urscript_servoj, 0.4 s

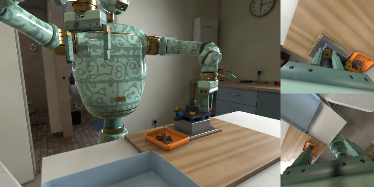R joints 116 45 -92 112 -112 119 -113, 413 -190 337, 0 0 -100, -64 -77 0, 110. L joints 85 58 -95 108 109 -95 103, 439 289 119, 0 0 -100, 39 -92 0, 30. Torso joints 379. Base. Camera 946 -285 309, -88 44 -17, 45 89 -2
servoj([2.0272, 0.7880, -1.6060, 1.9518, -1.9543, 2.0764, -1.9730]) # right
rq_move(0) # right
servoj([1.4912, 1.0125, -1.6520, 1.8915, 1.9089, -1.6597, 1.7963]) # left
rq_move(185) # left
set_torso([0.379])
set_base([0.000, 0.000, 0.0000])

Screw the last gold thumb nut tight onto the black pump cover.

servoj([1.5459, 1.0059, -1.7191, 1.8913, 1.9107, -1.6232, 2.6385]) # left
set_base([0.000, 0.000, 0.0001])
